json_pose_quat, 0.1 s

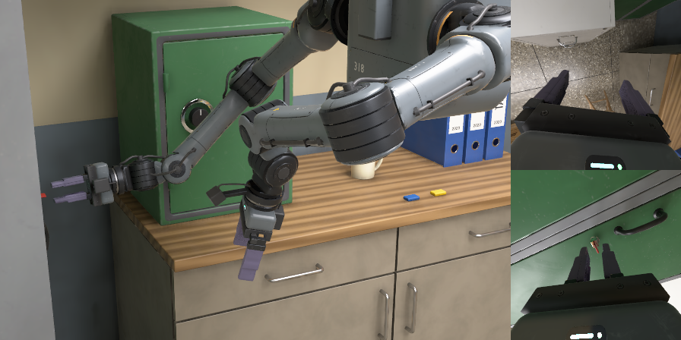R 608 -538 1010, 100 -1 -6, -5 22 -97, 26. L 372 1 1024, 15 -28 -95, -32 -92 22, 94. Base. Camera 915 1234 1647, -40 -86 -32, -91 42 -1
{"right": {"position": [0.608, -0.538, 1.010], "rotation": [0.534, -0.451, 0.570, -0.432], "gripper": 0.026}, "left": {"position": [0.372, 0.001, 1.024], "rotation": [0.129, 0.976, -0.149, 0.096], "gripper": 0.094}, "base": [0.000, 0.000, 0.000]}

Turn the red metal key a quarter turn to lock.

{"right": {"position": [0.584, -0.538, 1.012], "rotation": [0.499, -0.480, 0.600, -0.400], "gripper": 0.066}}
